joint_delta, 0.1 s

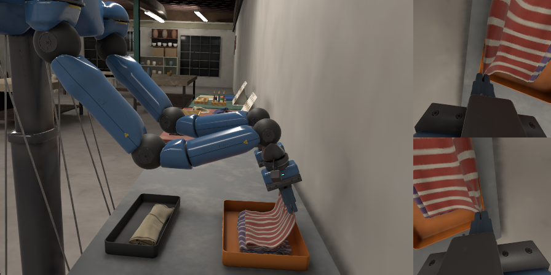R joints -1 35 74 0 -87 -90, 713 -205 945, 37 1 -93, 93 1 37, 3. L joints -21 41 62 -8 -83 -69, 709 8 944, 38 1 -93, -93 -1 -38, 3. Torso joints 699. Base. Camera 517 -1134 1342, -5 97 -22, 100 6 4

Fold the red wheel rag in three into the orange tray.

R500509478501504501503 L503511475505506499502 B500500500
